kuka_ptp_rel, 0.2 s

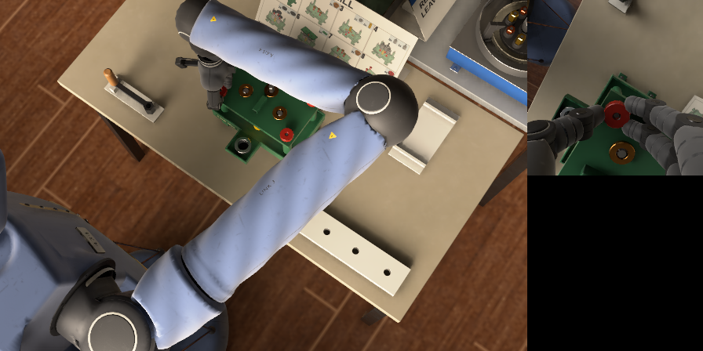R joints 104 18 -108 116 -72 7 158, 621 31 979, -1 0 -100, 88 47 -1, 21, tips 0 -23 176, 15 20 177, -15 20 177. Torso joints 738. Base. Camera 196 -504 2509, 19 20 -96, 59 -81 -5

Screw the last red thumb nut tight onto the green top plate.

PTP_REL {A1 0.08, A2 0.17, A3 0.04, A4 0.14, A5 0.12, A6 -0.07, A7 -0.85}
GRIP(6.6)
SET_thumb({thumb_x 0.0, thumb_y -11.7, thumb_z 5.4})
SET_index({index_x 0.0, index_y 7.5, index_z 2.7})
SET_middle({middle_x 0.0, middle_y 6.4, middle_z 2.4})
